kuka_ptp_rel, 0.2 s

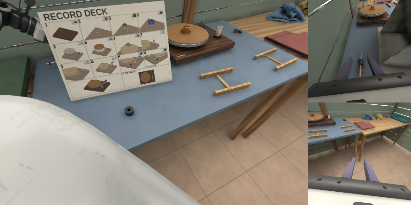R joints 56 100 -55 94 -52 45 -40, 515 -511 171, 75 31 -58, 38 -92 0, 34. L joints 70 89 -77 44 -37 70 -78, 452 702 84, 70 -29 -65, -37 -93 1, 58. Torso joints 278. Base. Head 35 50. Camera 133 44 422, 53 37 -77, 57 -82 0

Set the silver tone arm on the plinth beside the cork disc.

R: PTP_REL {A1 0.01, A2 0.06, A3 -0.01, A4 0.06, A5 0.03, A6 -0.02, A7 -0.01}
L: PTP_REL {A1 -0.83, A2 -0.51, A3 -0.63, A4 -0.95, A5 1.41, A6 -0.30, A7 -1.25}
